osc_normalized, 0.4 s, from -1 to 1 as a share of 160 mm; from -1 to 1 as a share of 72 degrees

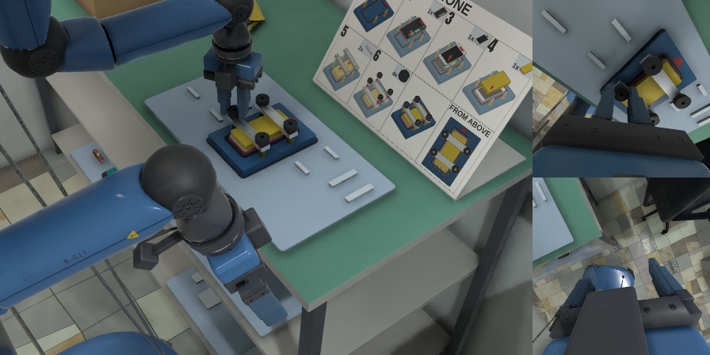R 369 -149 1025, 36 9 -93, 28 -96 2, 94. L 369 339 898, 0 0 -100, 90 -44 0, 26. Base. Camera 324 -647 1723, 8 69 -72, 100 -10 1

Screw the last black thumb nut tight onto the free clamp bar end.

[0.000, 0.000, 0.000, 0.000, 0.000, 0.000, -1.00, 0.001, 0.001, -0.006, 0.000, -0.001, 0.512, 0.14, 0.000, 0.000, 0.000]
